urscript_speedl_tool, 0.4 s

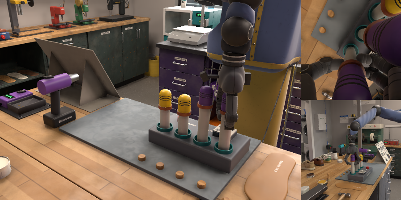R 221 395 755, 0 100 1, 13 -1 99, 23, tips 0 -25 157, 15 20 160, -15 21 160. Base. Camera 1428, 0 39 92, 100 0 0

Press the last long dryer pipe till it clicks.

speedl(in_tool([0.001, -0.004, -0.025, 0.00, 0.00, 0.00]), a=5)
rq_move(241)
set_thumb([0.000, 0.000, 0.000])
set_index([0.000, 0.000, 0.000])
set_middle([0.000, 0.000, 0.000])
set_base([0.000, 0.000, 0.000])
